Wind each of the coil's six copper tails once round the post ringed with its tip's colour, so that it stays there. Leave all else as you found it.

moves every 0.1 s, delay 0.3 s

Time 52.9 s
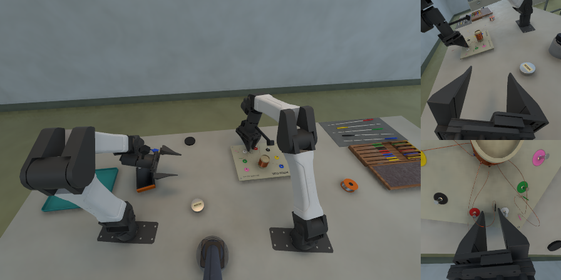C547 R551656381487598487414482452030 L472629341594534502487541410075

R501506500506500492500
hold
hold
R501504500501500499500
hold
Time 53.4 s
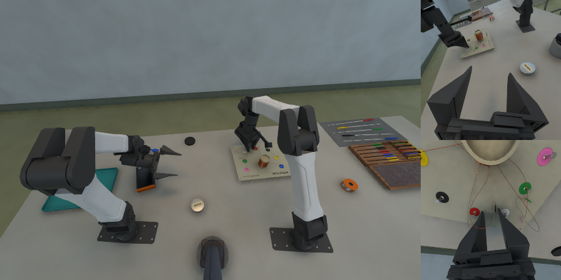C547 R551657381495600494413493451030 L472629341594534502487541410075

hold
R501504500501501499470
R501504500
hold
hold
R497503495498500501500
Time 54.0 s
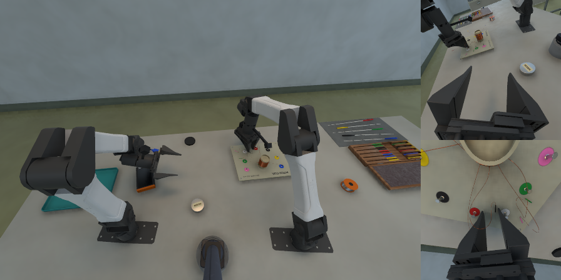C547 R551657381496600495413494451030 L472629341594534502487541410075

hold
R496502496
R496495499499501502500
R496488504499503503500
R494484514502506502500
R493485523504510502500
R494491527505514502500
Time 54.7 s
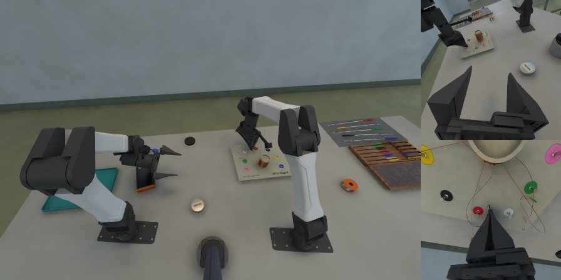C547 R552656382497600496413496451001 L472629341594534502487541410075

R496496527505516502500
R498498528506517502500
R500498530507518503500
R504498530508518503500
R508497528508518504500
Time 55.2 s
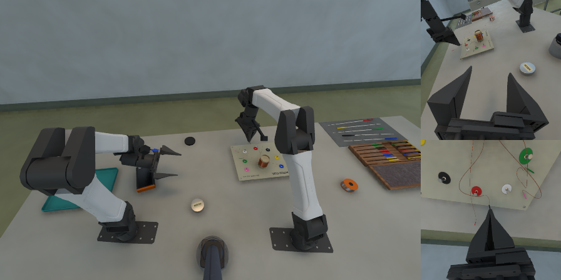C547 R549650393494600506406496467001 L472629341594534502487541410075

R514491526508519504500
R520486524509519504500
R527487520507519503500
R531489516505520503500
R535489510504520502500
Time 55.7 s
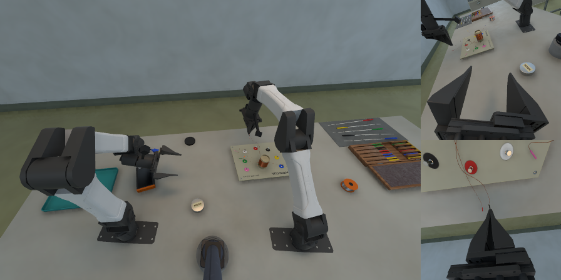C547 R551647403492598518401494492001 L472629341594534502487541410075

R537490507504520501500
R538490502503520500500
R538491497502520501500
R537492493503520502500
R536494489504520502500
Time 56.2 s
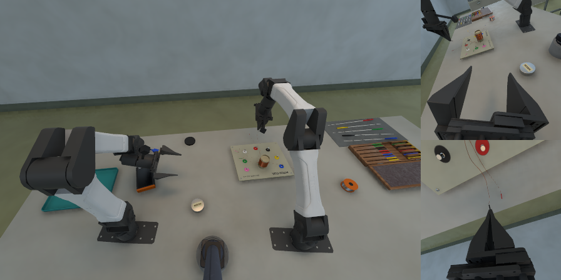C547 R567645409496597525404490524001 L472629341594534502487541410075

R535495486505519502500
R534495483506519503500
R533495481507519504500
R530496480507518504500
R519496487505512503500
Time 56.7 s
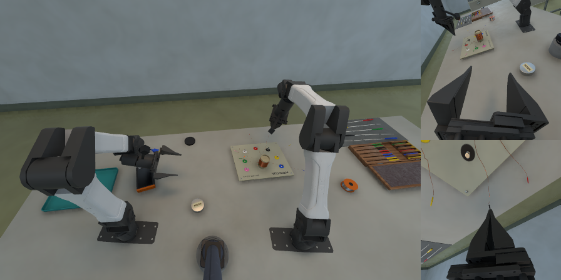C547 R581645405500596527414486549001 L472629341594534502487541410075

R509496494
hold
R501495500
hold
R500497501502502500500
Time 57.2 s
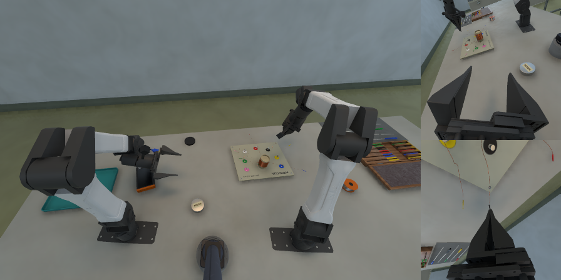C547 R592646397503595532427480566001 L472629341594534502487541410075

R504510500502504501500
R509524500502507502500
R509526504502506502500
R507522509503503501500
R502519512
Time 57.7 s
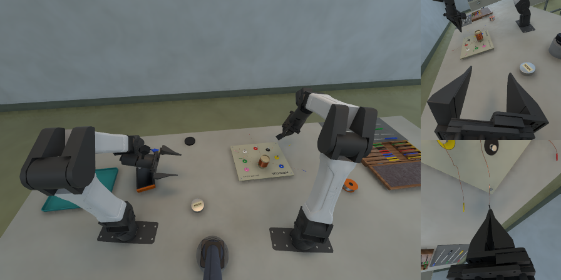C547 R593649397503595532429479568001 L472629341594534502487541410075

R496519510499501501500
R493515509
R491507512499501500500
R493500512
hold
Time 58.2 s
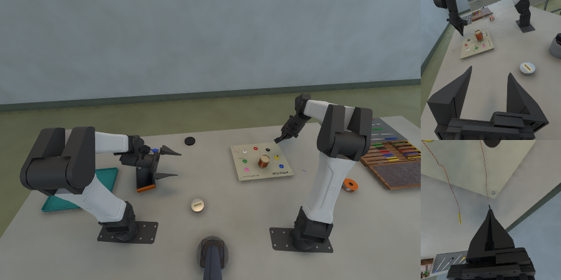C547 R594657400503594533432477570001 L472629341594534502487541410075

hold
hold
hold
hold
hold
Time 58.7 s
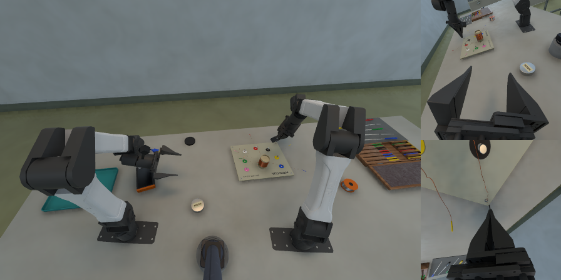C547 R591657401502595532432478570001 L472629341594534502487541410075

hold
hold
hold
R503501508502501499527
hold
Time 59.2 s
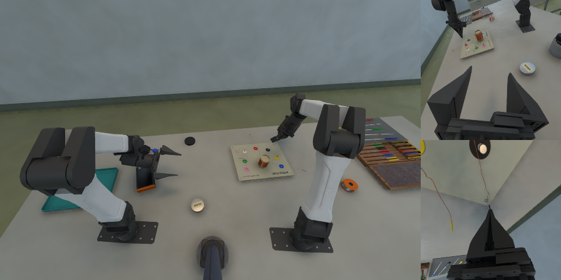C547 R591657401502595532432478570001 L472629341594534502487541410075

R504502507
hold
R502501504500501499500
R500496499495502502500
R499491493489502505500
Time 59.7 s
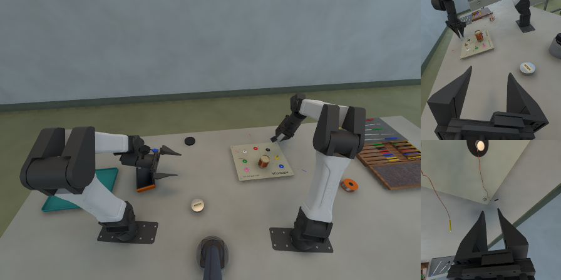C547 R591657402502594533432477569028 L472629341594534502487541410075

R493491490485503508500
R490495488483504509500
R487499485482504509500
R487502484481504509500
R487505483481505509500
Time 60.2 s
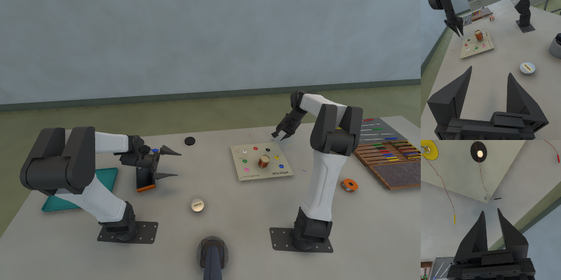C547 R589653399497598520434483573028 L472629341594534502487541410075

R487508485483505508500
R490511489488503506500
R493513494493502504500
R496510498498501502500
R497505500500501500500
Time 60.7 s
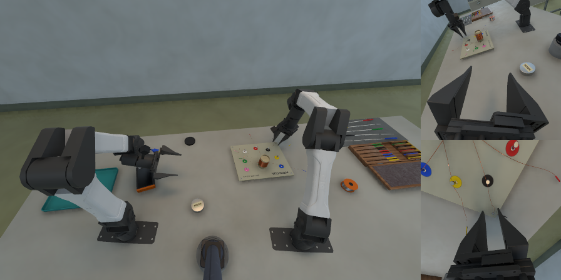C547 R584654391485599493440497580028 L472629341594534502487541410075

R497504499500501500500
hold
hold
hold
hold
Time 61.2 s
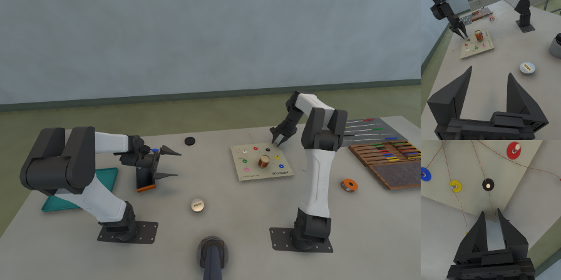C547 R583656391484598491441497581028 L472629341594534502487541410075

hold
hold
hold
hold
hold
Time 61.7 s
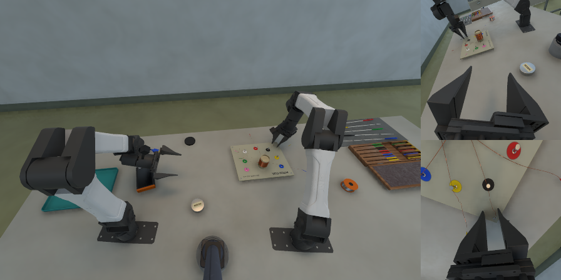C547 R583656391484598491441497581028 L472629341594534502487541410075

hold
hold
hold
hold
hold
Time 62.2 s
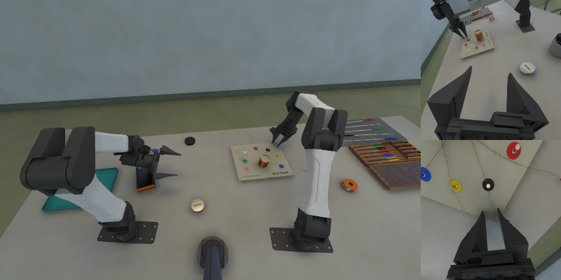C547 R583656391484598491441497581028 L472629341594534502487541410075

R499501500503500495500
R501500501507500490500
R501502500509500486500
R501502500509501486500
R501502500507501490500
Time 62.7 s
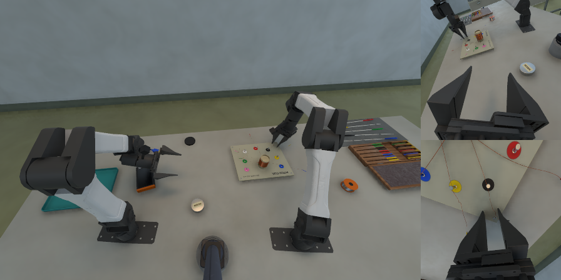C547 R583656391487599494441497580028 L472629341594534502487541410075

hold
hold
R500501500500501498472
hold
R500500500
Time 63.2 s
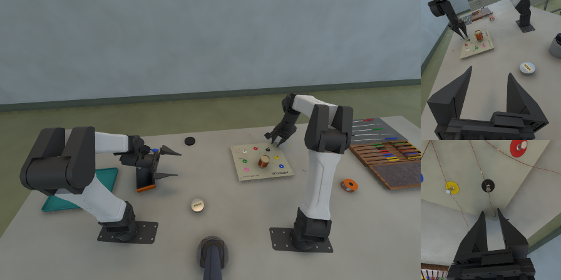C547 R583657391500600503440498580028 L472629341594534502487541410075

R500500500501500499500
hold
hold
R499500502
R497501507501499500500
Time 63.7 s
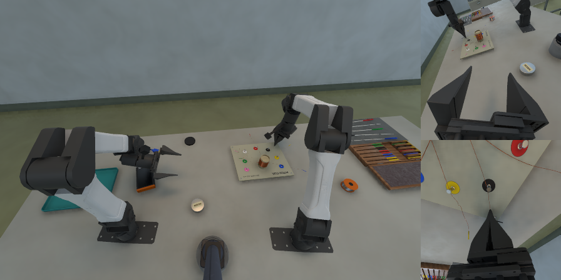C547 R584657391501600503441498580000 L472629341594534502487541410075

R493500514502497499500
R487497517505496497500
R482495517508495493500
R480495513510496491500
R479494509511497491500
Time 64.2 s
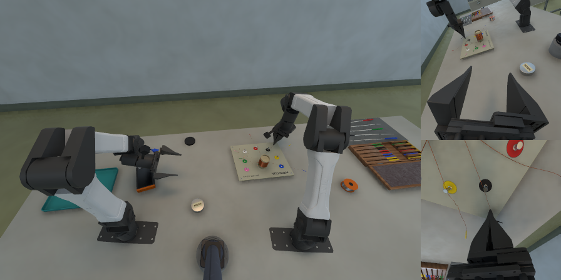C547 R582656393501600504439498579000 L472629341594534502487541410075

R485492506509499494500
R492493505506500497500
R496494505
hold
hold
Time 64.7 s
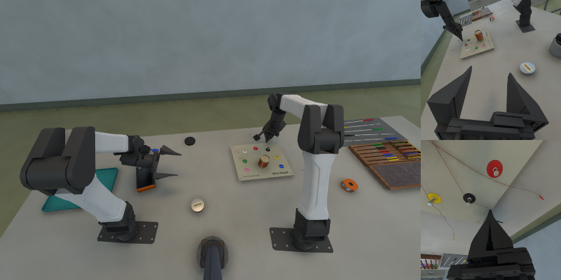C547 R574656396512598513434498575000 L472629341594534502487541410075

hold
hold
hold
hold
hold
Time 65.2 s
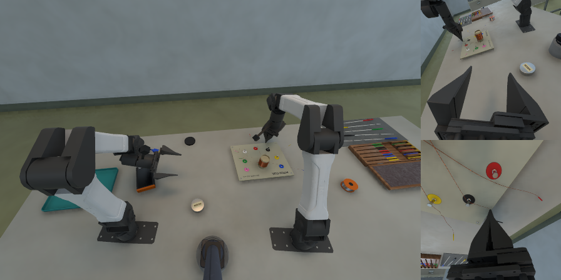C547 R573656396512598514434498575000 L472629341594534502487541410075

hold
R494494504506500497500
R487494503507499494500
R480494498510498492500
R478494492511497491500
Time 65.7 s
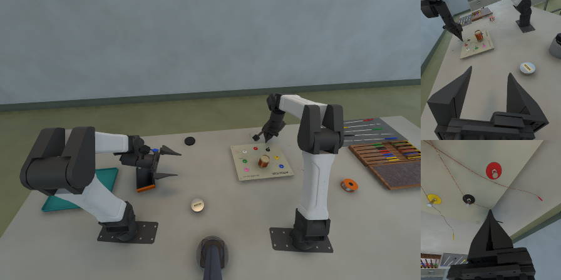C547 R573656396512598514434498575000 L472629341594534502487541410075

R480494486511497492500
R484494483510497493500
R489494480508498494500
R494495477506497495500
R500496476505497498500
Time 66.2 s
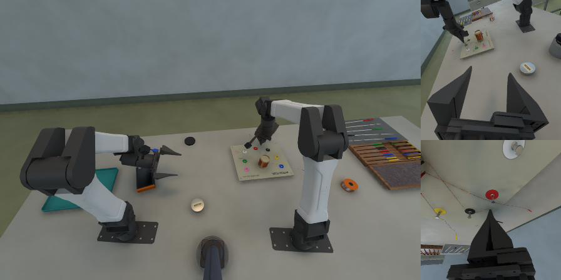C547 R566656391524594525430499571000 L472629341594534502487541410075

R505497477504498501500
R509497479504497504500
R513497482504497506500
R518497485506497509500
R519498489507497511500
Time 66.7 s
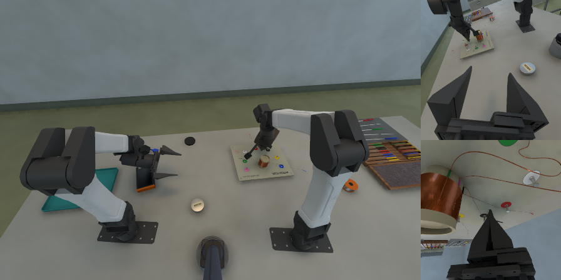C547 R566656381527590533427497568000 L472629341594534502487541410075

R521500495506497514500
R521501500503497515500
R525500504501499516500
R521499509499499515500
R516501514496498513500
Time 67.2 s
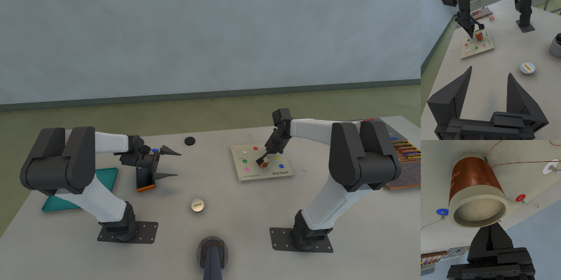C547 R573656376510591541426479564000 L472629341594534502487541410075

R513502517493498510500
R508502519491500506500
R503501521488500502500
R499501521487501497500
R495502520487502492500
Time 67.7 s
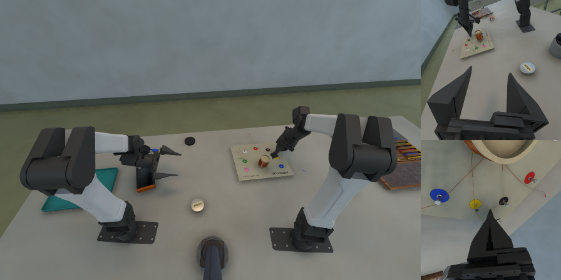C547 R581656381490593536431468565000 L472629341594534502487541410075

R490503516490502490500
R486503513493501490500
R484503509495501490500
R484503506496501491500
R489503504
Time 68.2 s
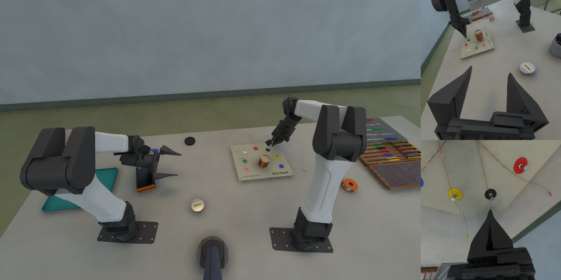C547 R579656389499598519431486571000 L472629341594534502487541410075

hold
R497502501499501499500
hold
hold
R499502502
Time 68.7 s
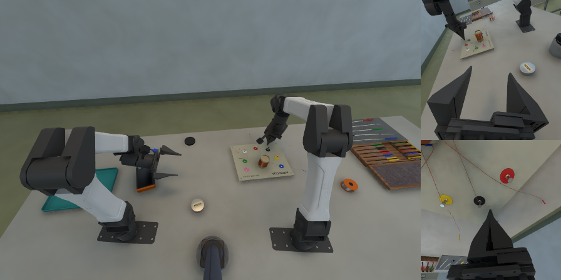C547 R574656391508599515430495572000 L472629341594534502487541410075

hold
hold
hold
hold
hold
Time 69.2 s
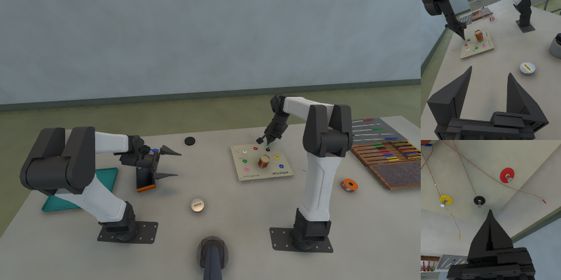C547 R575656391508599515431495572000 L472629341594534502487541410075

hold
hold
hold
hold
hold
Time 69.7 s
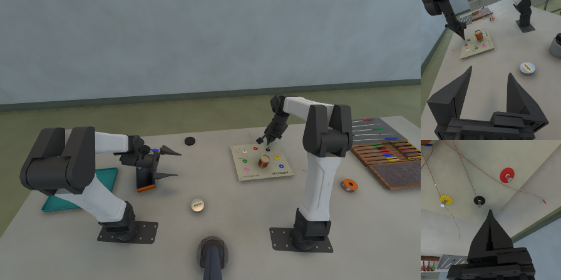C547 R575656391508599515431495572000 L472629341594534502487541410075

hold
hold
hold
hold
hold
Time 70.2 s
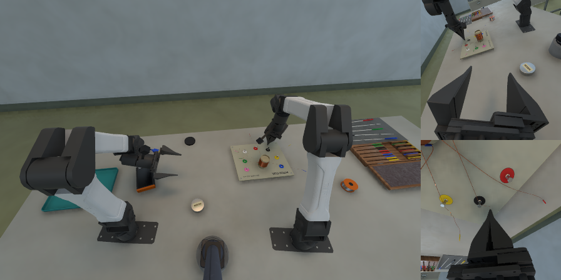C547 R575656391508599515431495572000 L472629341594534502487541410075

hold
hold
hold
R499502501500500500528
hold
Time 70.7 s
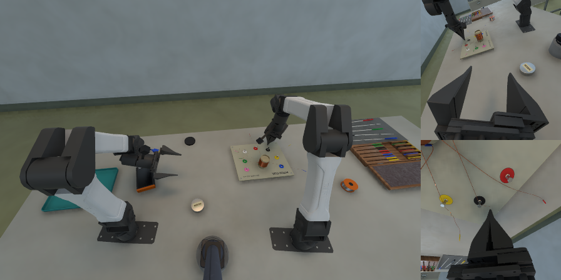C547 R575656391508599515431495572000 L472629341594534502487541410075

hold
R499503501
hold
R501502503499500500500
R505500506
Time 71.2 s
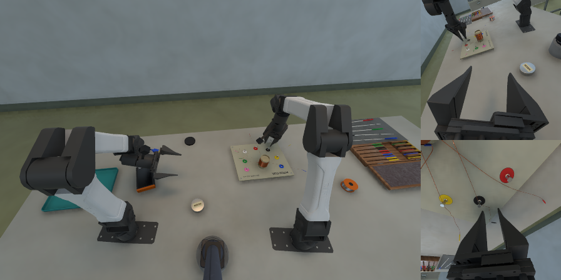C547 R575656391508599515431495572028 L472629341594534502487541410075

R504496509499499500500
R502491510
R498484508499497500500
R495478505498493501500
R488481504495484501500
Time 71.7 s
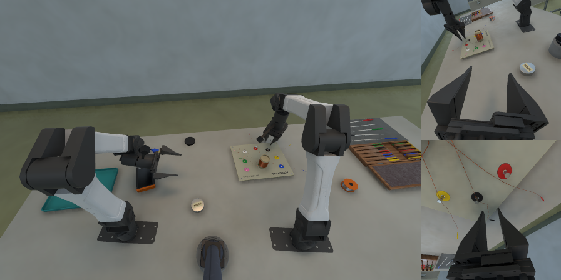C547 R575654394508599514430495571028 L472629341594534502487541410075

R477489503493474502500
R469500503492467502500
R467507501492464503500
R470514502493463504500
R475520503494464505500
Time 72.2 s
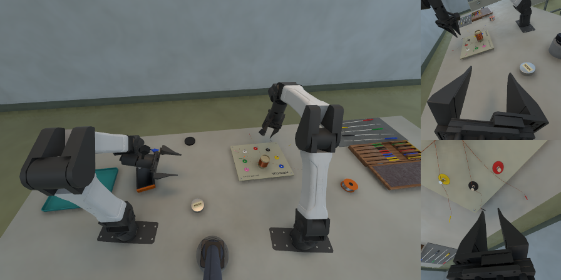C547 R569646396504599510413498549028 L472629341594534502487541410075

R482524502495470504500
R489525500496480503500
R494518499498489502500
R497510502501495501500
R498510501
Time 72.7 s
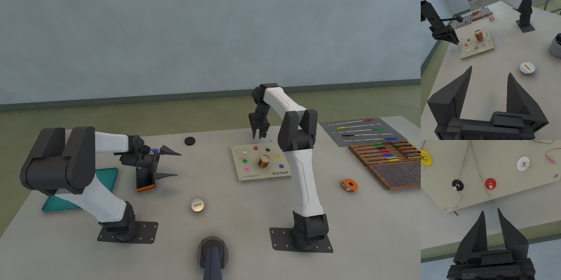C547 R560653397496600502400496504028 L472629341594534502487541410075

R498510499
R498507499
hold
hold
hold
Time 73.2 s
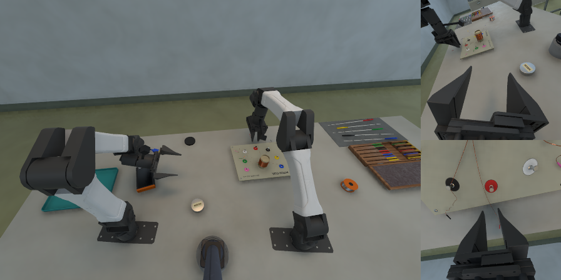C547 R559657397495600502400495499028 L472629341594534502487541410075

R498501500500499501472
hold
R498501500
hold
hold
hold
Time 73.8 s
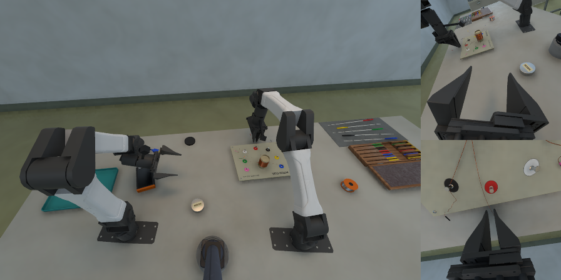C547 R559658397495600501400495499002 L472629341594534502487541410075

R498499500501499500500
R498492502502500500500
R497487503503500500500
R492486504505500500500
R486487504507500500500
